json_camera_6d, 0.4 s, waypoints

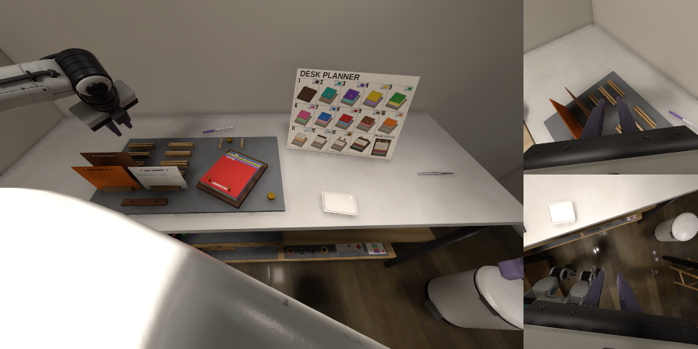R 406 155 275, 0 62 78, 91 32 -25, 30. L -437 -146 564, -43 16 89, 56 -72 40, 27. Base. Head 24 52. Camera 1342, 0 -62 -78
{"right": {"position": [0.406, 0.155, 0.275], "rotation": [0.407, -0.717, 0.566, 0.913, 0.319, -0.253], "gripper": 0.030}, "left": {"position": [-0.437, -0.146, 0.564], "rotation": [-0.708, -0.670, -0.221, 0.561, -0.724, 0.401], "gripper": 0.027}, "base": [0.000, 0.000, 0.000], "head": [0.420, 0.900]}

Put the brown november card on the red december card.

{"right": {"position": [0.407, 0.155, 0.275], "rotation": [0.407, -0.717, 0.566, 0.913, 0.319, -0.254], "gripper": 0.030}, "left": {"position": [-0.487, -0.116, 0.553], "rotation": [-0.972, -0.230, -0.055, 0.164, -0.822, 0.546], "gripper": 0.027}, "base": [0.000, 0.000, 0.000], "head": [0.420, 0.899]}
